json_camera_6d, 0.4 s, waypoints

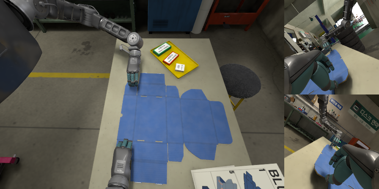R -78 237 567, 6 8 99, 6 -100 8, 31, tips 15 23 124, 21 69 126, 4 69 125, -12 70 122. L -57 -67 744, 0 81 58, 6 -58 81, 33, tips 14 -21 125, 21 -69 126, 4 -69 125, -12 -70 122. Base. Camera 667, -2 -50 -87
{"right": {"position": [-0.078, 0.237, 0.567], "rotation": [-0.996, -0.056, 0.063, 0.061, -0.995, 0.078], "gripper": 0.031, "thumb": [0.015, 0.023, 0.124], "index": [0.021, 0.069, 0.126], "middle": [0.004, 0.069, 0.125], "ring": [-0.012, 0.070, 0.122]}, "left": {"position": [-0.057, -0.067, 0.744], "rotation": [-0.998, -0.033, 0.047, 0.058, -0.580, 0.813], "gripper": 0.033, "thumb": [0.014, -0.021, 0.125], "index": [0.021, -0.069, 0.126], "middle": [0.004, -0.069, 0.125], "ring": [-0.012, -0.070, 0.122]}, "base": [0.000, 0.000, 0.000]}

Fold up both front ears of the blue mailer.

{"right": {"position": [-0.079, 0.198, 0.560], "rotation": [-0.997, -0.053, 0.059, 0.058, -0.996, 0.071], "gripper": 0.012, "thumb": [0.018, 0.041, 0.119], "index": [0.021, 0.069, 0.126], "middle": [0.004, 0.070, 0.125], "ring": [-0.012, 0.070, 0.122]}, "left": {"position": [-0.061, -0.056, 0.708], "rotation": [-0.998, -0.040, 0.047, 0.062, -0.569, 0.820], "gripper": 0.009, "thumb": [0.017, -0.044, 0.119], "index": [0.021, -0.069, 0.126], "middle": [0.004, -0.070, 0.125], "ring": [-0.012, -0.070, 0.122]}, "base": [0.000, 0.000, 0.000]}
